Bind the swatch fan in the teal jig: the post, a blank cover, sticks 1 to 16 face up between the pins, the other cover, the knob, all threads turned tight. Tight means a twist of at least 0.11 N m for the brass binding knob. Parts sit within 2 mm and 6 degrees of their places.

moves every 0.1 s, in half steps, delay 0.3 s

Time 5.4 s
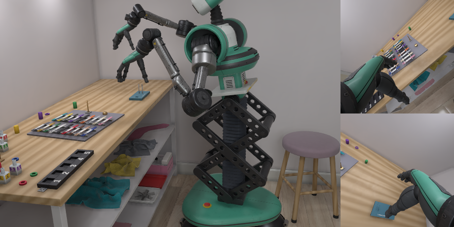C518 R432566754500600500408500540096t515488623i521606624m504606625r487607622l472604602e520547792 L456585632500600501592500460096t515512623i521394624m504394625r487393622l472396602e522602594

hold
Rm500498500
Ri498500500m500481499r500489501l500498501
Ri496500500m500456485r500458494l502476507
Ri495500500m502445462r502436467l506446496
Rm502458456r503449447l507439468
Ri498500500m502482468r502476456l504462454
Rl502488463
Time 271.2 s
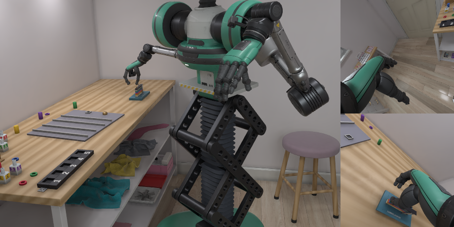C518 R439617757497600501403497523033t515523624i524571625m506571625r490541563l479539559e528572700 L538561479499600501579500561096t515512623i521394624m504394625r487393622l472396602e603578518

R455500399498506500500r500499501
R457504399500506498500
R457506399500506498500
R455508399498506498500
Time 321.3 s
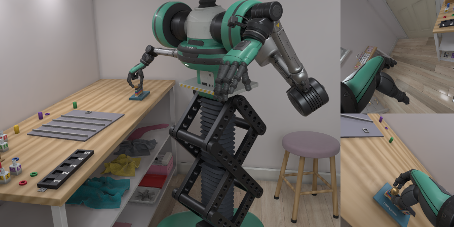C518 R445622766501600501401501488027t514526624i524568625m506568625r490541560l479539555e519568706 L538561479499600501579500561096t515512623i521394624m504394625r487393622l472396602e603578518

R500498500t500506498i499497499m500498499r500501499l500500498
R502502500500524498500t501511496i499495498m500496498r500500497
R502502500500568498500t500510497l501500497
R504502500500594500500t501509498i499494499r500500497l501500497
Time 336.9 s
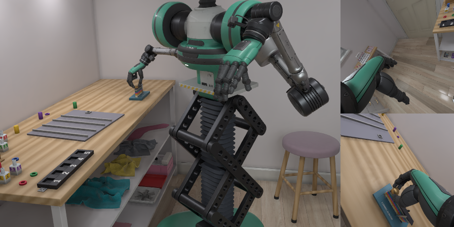C518 R445623766500600500402500478018t512531624i524563625m506566625r490541557l478541552e516566709 L538561479499600501579500561096t515512623i521394624m504394625r487393622l472396602e603578518

R498500500t501497500i500502500m500502500
Rt500498500m500501500
Rt501497500i500502500r500500502l501499502
Rr500499504l501499504
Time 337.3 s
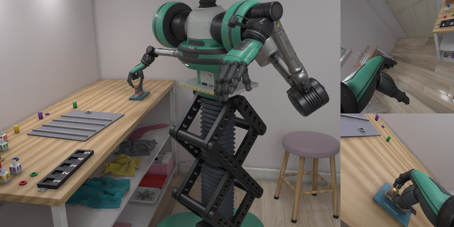C518 R445623766499600500400499503024t513529624i524566625m506569625r490541558l478541553e523568705 L538561478499600501579500561096t515512623i521394624m504394625r487393622l472396602e603578518

Rt502504501i500495500m500495500r500499508l501499507
R502498498500500498500t502504501r500500506
Rm500495500
Rt501502500i499499500m500495500
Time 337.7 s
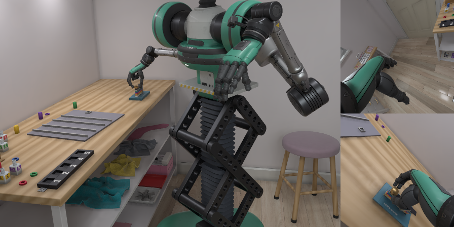C518 R445623766499600500400499503028t513526624i524568625m506569625r490540561l479539555e523568705 L538561479499600501579500561096t515512623i521394624m504394625r487393622l472396602e603578518

Rt501500500m500495500
Rt501503499i499498499m500499499
Rt502515496i499493498m500495497r500500498l500500498
Rt503526491i499488496m499491495r500500497
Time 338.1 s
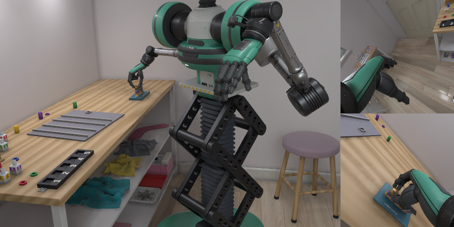C518 R445623766500600500400500503020t514529625i524564626m506563626r490540566l479539560e523568705 L538561479499600501579500561096t515512623i521394624m504394625r487393622l472396602e603578518

R500500500500508500500t504532487i498484495m499486494l501500497
R500500500500520500500r500500497
R500502500500526500500i497484494m499486494r500500497l501500497
R502504500500528500500i497484494r500500497
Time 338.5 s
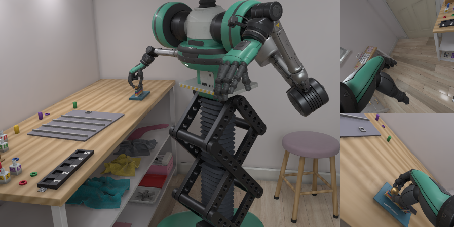C518 R445623766500600500400500504016t514532624i524563625m506562625r490540564l479539558e523568705 L538561479499600501579500561096t515512623i521394624m504394625r487393622l472396602e603578518

R500504500500530500500t507529488m499485493r500500497l500500498
R500504500500530500500t509529488r500500497l500500498
R500504500500522500500
R500504500500514500500t511528488r500501498l500501498
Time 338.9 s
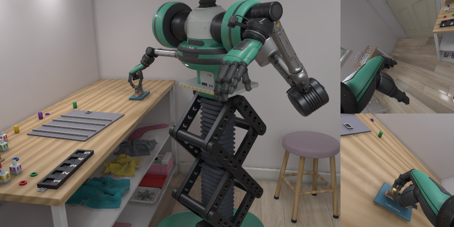C518 R445623766500600500403500522014t511533624i525562625m505562625r490540561l479539555e526569703 L538561478499600501579500561096t515512623i521394624m504394625r487393622l472396602e603578518

R502504500500512500500
R502504500500510500500
R500504500500510500500t511528488i496483493r499501499l500501499
R500504500500510498500
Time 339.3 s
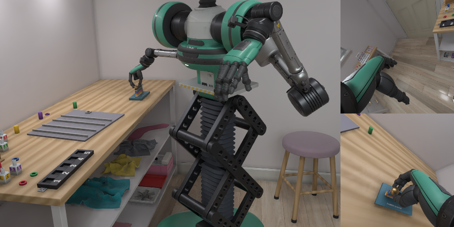C518 R445623766500600500407499536014t510533623i525562625m505562625r491540558l479540553e528570701 L538561478499600501579500561096t515512623i521394624m504394625r487393622l472396602e603578518

R500504500500510498500
R500504502500510498500t511529488i496484494r500501499l500501499
R500504502500510500500
R502504500500510500500
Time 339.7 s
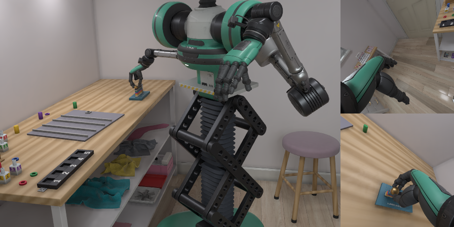C518 R445623766500600501410499543014t512533624i525561625m505562625r490541557l478541552e529570700 L538561478499600501579500561096t515512623i521394624m504394625r487393622l472396602e603578518

R502504500500510500500
R500504500498510498500
R500504500498510498500
R500506500500510500500
